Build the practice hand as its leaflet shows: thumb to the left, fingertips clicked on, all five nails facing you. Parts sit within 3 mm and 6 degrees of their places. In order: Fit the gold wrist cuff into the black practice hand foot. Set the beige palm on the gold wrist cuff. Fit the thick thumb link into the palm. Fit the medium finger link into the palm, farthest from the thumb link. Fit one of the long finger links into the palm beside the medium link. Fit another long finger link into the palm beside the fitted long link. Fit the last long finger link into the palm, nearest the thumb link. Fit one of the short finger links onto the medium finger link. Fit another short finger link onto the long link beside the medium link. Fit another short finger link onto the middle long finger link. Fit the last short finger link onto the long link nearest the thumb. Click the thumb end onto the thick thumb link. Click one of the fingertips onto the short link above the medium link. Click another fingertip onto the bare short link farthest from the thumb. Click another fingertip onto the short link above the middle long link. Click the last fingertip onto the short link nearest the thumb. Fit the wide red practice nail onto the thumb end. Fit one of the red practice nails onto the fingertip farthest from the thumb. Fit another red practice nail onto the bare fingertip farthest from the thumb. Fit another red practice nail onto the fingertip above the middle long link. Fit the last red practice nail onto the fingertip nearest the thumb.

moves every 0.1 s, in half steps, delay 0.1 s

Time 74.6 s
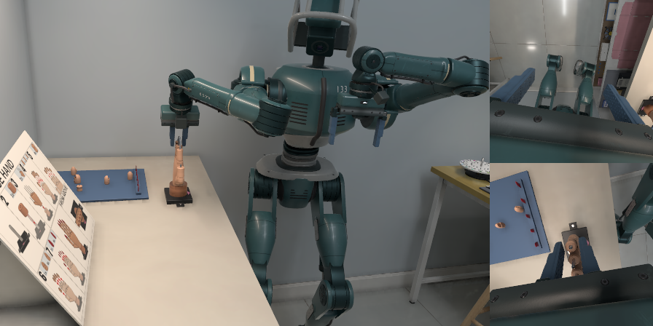C520 R453604566491595529596501527025e521563510 L577578515500600499400500494110e650532530

R492452499
R468456495
R439476489500500500503
R405504483498500500500
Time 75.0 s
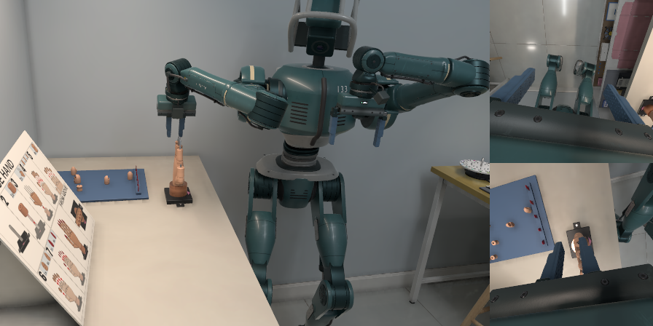C520 R449596565491595528596501527026e518558510 L577578515500600499400500494110e650532530

R384530480494500499500
R374552478492500499500e384496504
R374564478490500498500e389504511
R374568478488500498500
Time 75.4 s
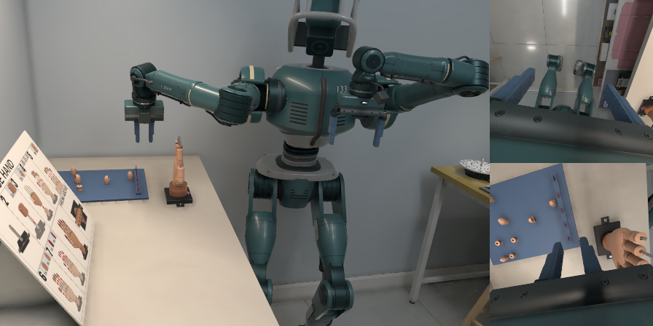C520 R425603561493597525596500527028e496557509 L577578515500600499400500494110e650532530

R374570478488500498500
R376570479488500498500
R378570479490500500500
R382566480490500500500
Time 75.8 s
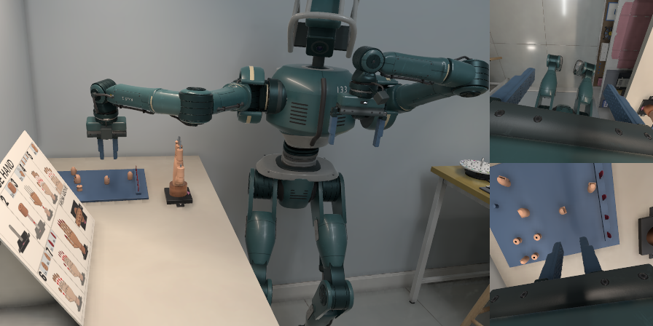C520 R398618557496598517596500526028e472560515 L577578515500600499400500494110e650532530

R396562482490500500500
R429552487492500501500
R463540492
R486522496
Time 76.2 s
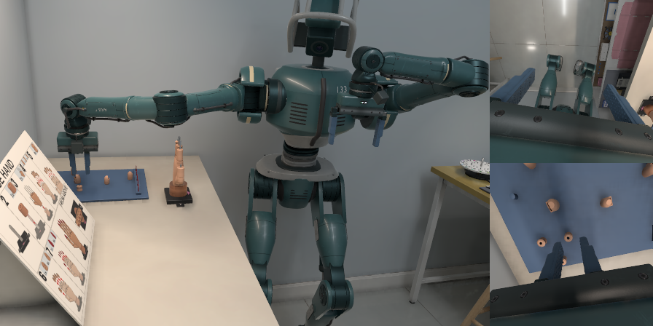C520 R380630554497599511597500526028e455565526 L577578515500600499400500494110e650532530

hold
hold
hold
R500522500
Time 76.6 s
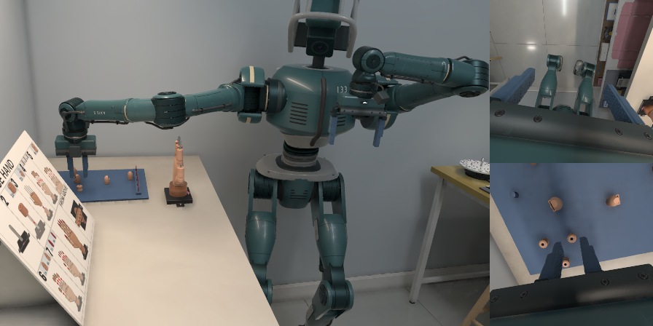C520 R379631554496599511596501526028e453566527 L577578515500600499400500494110e650532530

R500544500
R500554500
R500548500
R500528500
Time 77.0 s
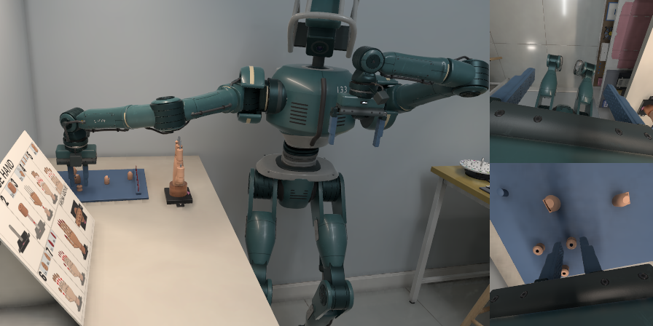C520 R379640554496599511596501526028e453570527 L577578515500600499400500494110e650532530

R500510500
hold
R500500500500498500480
hold
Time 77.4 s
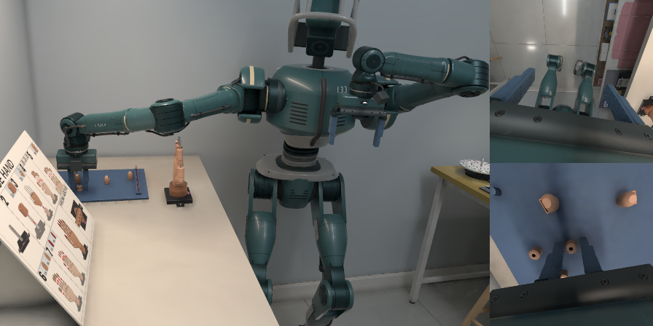C520 R379642554496599511596501526028e452571528 L577578515500600499400500494110e650532530

hold
hold
hold
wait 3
R500476500
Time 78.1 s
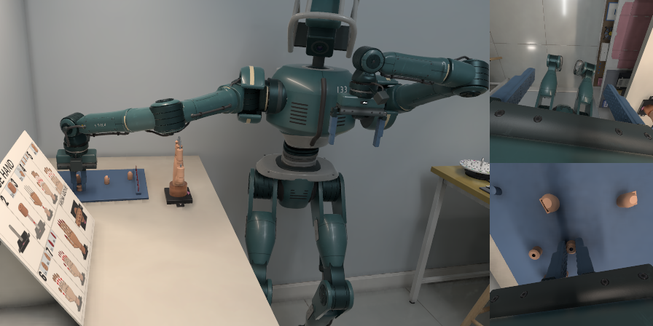C520 R379642554496599511596501527015e452571528 L577578515500600499400500494110e650532530

R502450500
R514430500
R528424502
R560426505
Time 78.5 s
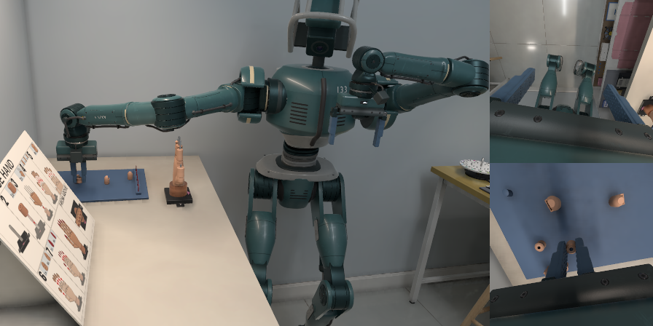C520 R380634554496599511596501527015e454567526 L577578515500600499400500494110e650532530

R590430510
R606430510
R608430511
R608432511
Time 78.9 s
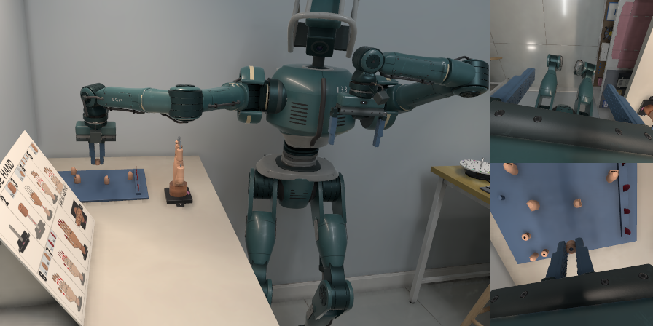C520 R396618555495599511596502527015e468558517 L577578515500600499400500494110e650532530

R610434511
R609432513
R607434513
R608438511
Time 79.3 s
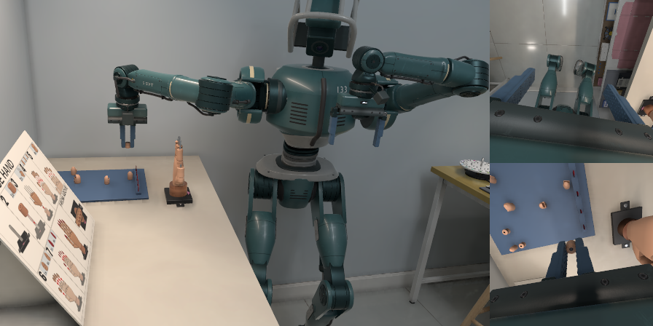C520 R419603558495599511596502527015e486551511 L577578515500600499400500494110e650532530

R608442511
R606458510
R597476511
R580492508
